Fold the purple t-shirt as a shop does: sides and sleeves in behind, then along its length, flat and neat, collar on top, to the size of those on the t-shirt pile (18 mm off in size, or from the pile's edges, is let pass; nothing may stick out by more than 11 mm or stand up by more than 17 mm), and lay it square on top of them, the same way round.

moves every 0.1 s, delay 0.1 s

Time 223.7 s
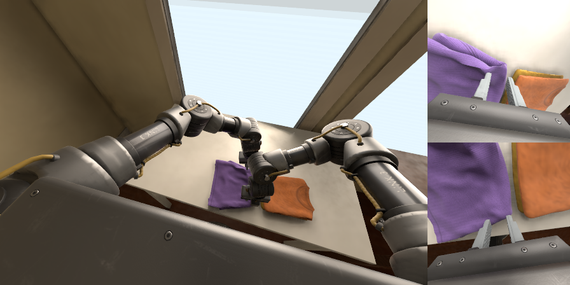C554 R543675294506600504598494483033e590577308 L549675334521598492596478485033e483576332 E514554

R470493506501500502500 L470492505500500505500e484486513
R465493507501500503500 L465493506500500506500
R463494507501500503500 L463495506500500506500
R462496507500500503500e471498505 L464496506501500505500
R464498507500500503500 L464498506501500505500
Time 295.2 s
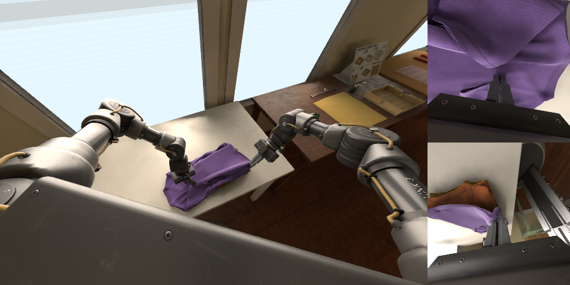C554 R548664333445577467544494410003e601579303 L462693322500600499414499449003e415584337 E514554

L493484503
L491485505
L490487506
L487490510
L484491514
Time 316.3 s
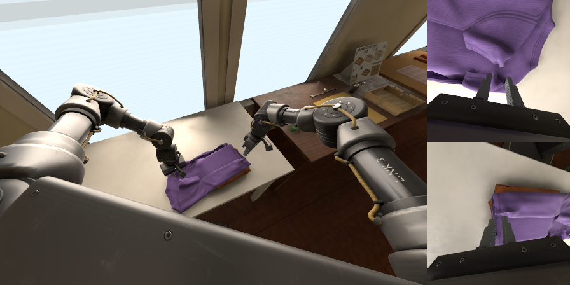C554 R545669352484598489437481424011e580565313 L453680327499600501414500449029e406573338 E514554

R498501497503485499504e498500500 L506500495
R498501497503484499500 L506500494
R498501497503483499500 L506501495499500499500
R498501497504481499500 L506501494
R498502497504480499500e499502500 L506501495
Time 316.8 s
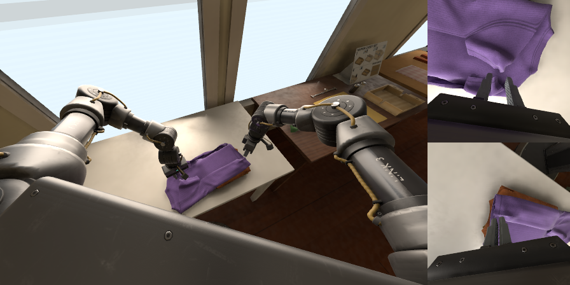C554 R544669351488599491460486409005e578564313 L455680324500600500414500449029e407574338 E514554

R498502497504480499500 L506501494
R498503496504480499500e501504499 L506501494
R498503497504479499500e498500500 L506502494
R498503497504479499500 L506502495
R498503497504479498500e498500500 L505502496
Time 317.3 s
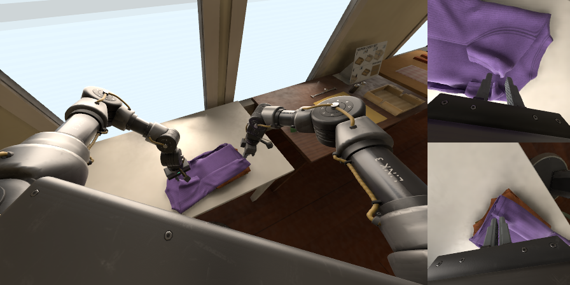C554 R543671350492599494492493401005e578565313 L458681322500600500414500449029e410576338 E514554

R498503497504480498500 L505503496
R499504497503480498500 L505503496
R500504499502481498500 L505504496
R499505498502482498500e495502500 L504505497
R499505499502483498500e497506499 L503507497
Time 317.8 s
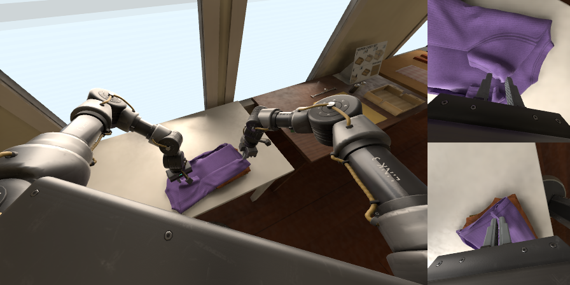C554 R542673349496600497524498403005e576564314 L460683320500600500414500449029e413577339 E514554

R499506498502484499500e500509499 L503508498
R500506499502485499500 L503508498
R500506499502487498500 L503507498
R499504499501488498500 L502506498
R499504499501490499500 L501505498
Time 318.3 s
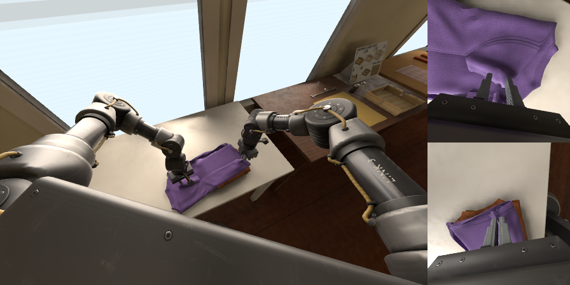C554 R542675348500600499546499411005e574567313 L462686319500600500414500449029e415580338 E514554

R500502500501494499500 L500503499
hold
R500500500500499500500
hold
hold
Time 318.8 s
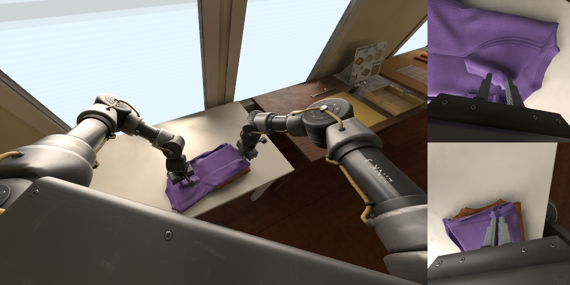C554 R542676348500600500551500414005e574567313 L462687319500600500414500449029e415581338 E514554

hold
R501506500500501500500 L498504502
R501511500 L497509504
R501515499e499517496 L496512506
R500514500e500517495 L495512508
R500512500501500500497e500515496 L495510508500501500500
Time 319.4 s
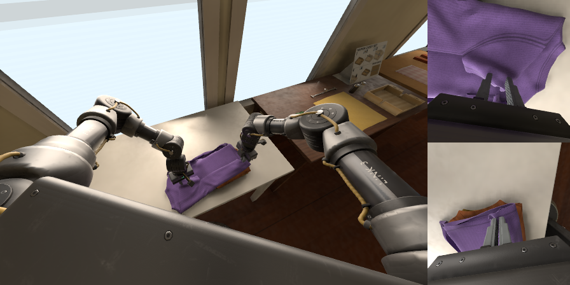C554 R542681348500600500550500414005e574572312 L461691321500600500414500449029e414583337 E514554

R500509500e500511497 L495509507
L496505504
R501502499500500500506
hold
hold
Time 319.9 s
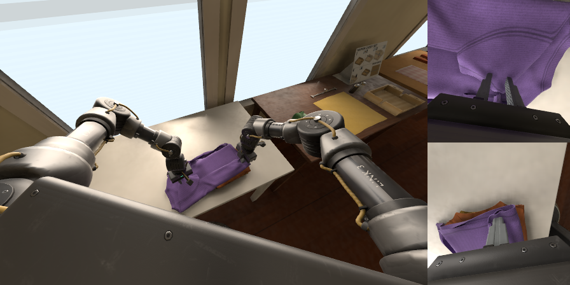C554 R542683348500600500551500414002e574575311 L459693323500600500413500450029e413583336 E514554

R500500500
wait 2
R500501501500500500526
R499501503
R499501503
R499500503
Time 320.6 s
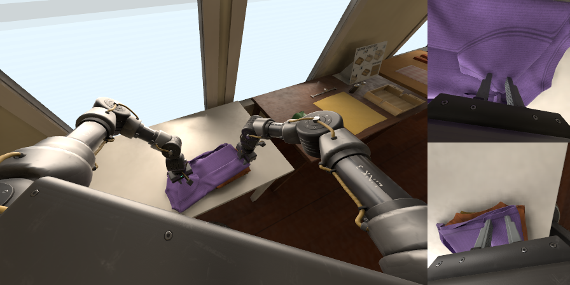C554 R542683349500600500551500414028e573575312 L459693323500600500413500450029e413583336 E514554

hold
R500500501
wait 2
R500499500500500500512 L500498500500499500510
R500497500 L501496500
R500495501 L501494500500498500500
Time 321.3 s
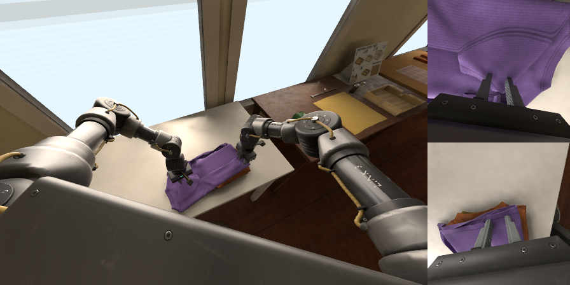C554 R542683349500600500551500414040e572575312 L459693323500600500414500449039e413583337 E514554

R500495501 L501493500500498500500
R500495500 L500492500500497500500
R500494500 L500492500500497500500
R500493500 L500492500500497501500
R500493501 L500492501500496501500
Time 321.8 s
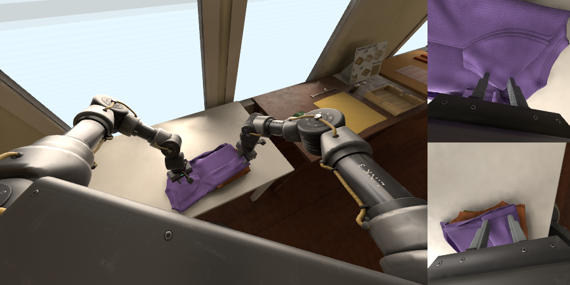C554 R542680349500600500551500414040e573573312 L459689323500600500416500446039e412581337 E514554

R500494500 L500491501500492500500
R500494500 L499491501500488500500
R500493501 L499491501500484500500e497494501
R499492501 L499491501500483500500e499493502
R499492502 L498491502500482500500e496494501
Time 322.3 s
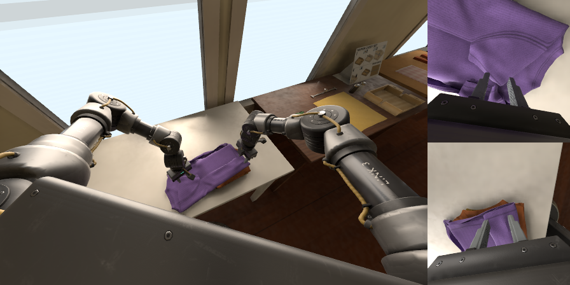C554 R542677350500600500551500414040e574570312 L459685323500600500428500430039e411579338 E514554

R498492502 L497491503500483500500
R497491503 L497491503500482500500
R496491503 L497491503500482500500
R496491504 L497492503500481500500
R496492504 L497492503500481500500
